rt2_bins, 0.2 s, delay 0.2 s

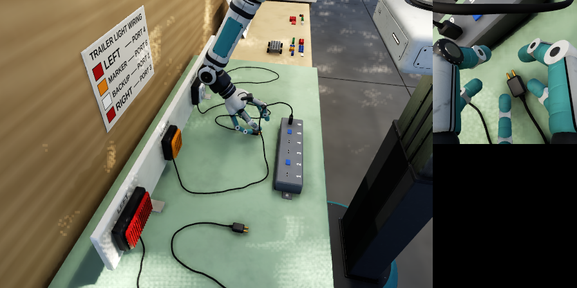R 445 -28 59, -71 4 -70, 70 -4 -71, 62, tips 0 -39 147, 37 -12 147, 23 32 146, -23 31 146, -37 -12 147. Base. Camera 413 811 705, 16 -72 -67, -98 -22 0

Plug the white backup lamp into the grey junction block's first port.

0 128 128 122 128 128 128 154 128 128 128 128 128 128 128 128 128 128 128 128 128 128 128 128 128 128
